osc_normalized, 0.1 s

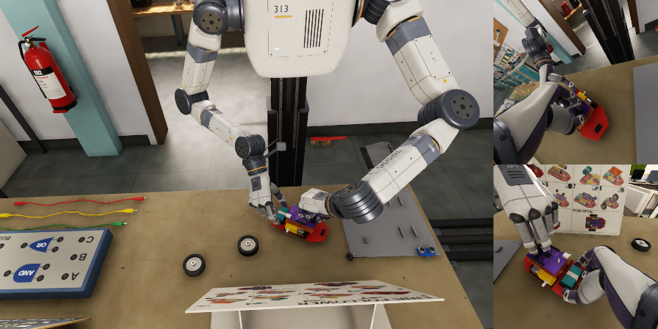R 381 -61 24, 17 51 -84, 96 -27 3, 33, tips 21 15 124, 16 83 125, 6 44 73, -10 40 65, -22 40 58. L 432 27 67, -3 -8 -100, 78 62 -7, 5, tips 20 -35 124, 25 -56 125, 4 -54 124, -10 -41 57, -22 -41 52. Base. Camera 932 -108 771, -72 -5 -70, -1 100 -7

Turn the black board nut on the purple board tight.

[0.000, 0.000, 0.000, 0.000, 0.000, 0.000, 0.34, 0.000, 0.000, 0.000, 0.000, 0.000, 0.000, 0.000, 0.000, 0.000, 0.000, 0.000, 0.000, 0.000, 0.000, 0.000, 0.000, 0.000, 0.000, 0.000, 0.000, 0.000, 1.00, -0.007, 0.000, -0.001, 0.000, 0.000, 0.000, 0.000, 0.000, 0.000, 0.002, -0.008, -0.006, 0.000, 0.000, 0.000, 0.000, 0.000, 0.000]
